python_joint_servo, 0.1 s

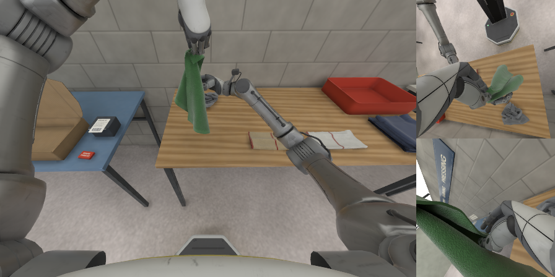R joints 51 26 -30 90 92 -38 51, 714 77 312, -32 94 -9, 95 32 0, 21, tips 15 32 134, 25 69 136, 7 69 136, -11 70 131. L joints 100 42 -52 95 100 -101 -76, 656 53 481, 68 13 -72, 60 47 65, 0, tips 18 -47 132, 19 -64 136, 6 -60 135, -11 -55 131. Torso joints 727. Base. Head 0 49. Camera 135 0 622, 66 0 -75, 0 -100 0
right.servo_j([0.887, 0.450, -0.531, 1.576, 1.607, -0.665, 0.897])
right.gripper.move(0.021)
right.move_thumb(0.015, 0.032, 0.134)
right.move_index(0.025, 0.069, 0.136)
right.move_middle(0.007, 0.069, 0.136)
right.move_ring(-0.011, 0.070, 0.131)
left.servo_j([1.741, 0.732, -0.912, 1.651, 1.752, -1.763, -1.323])
left.gripper.move(0.000)
left.move_thumb(0.018, -0.047, 0.132)
left.move_index(0.019, -0.064, 0.136)
left.move_middle(0.006, -0.060, 0.135)
left.move_ring(-0.011, -0.055, 0.131)
torso.move(0.727)
base.move(0.000, 0.000, 0.000)
head.move(0.001, 0.848)

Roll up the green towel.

right.servo_j([0.875, 0.440, -0.528, 1.558, 1.621, -0.667, 0.860])
right.move_index(0.025, 0.069, 0.135)
right.move_middle(0.007, 0.070, 0.135)
left.move_thumb(0.021, -0.074, 0.118)
left.move_index(0.021, -0.041, 0.126)
left.move_middle(0.006, -0.050, 0.130)
left.move_ring(-0.011, -0.056, 0.131)
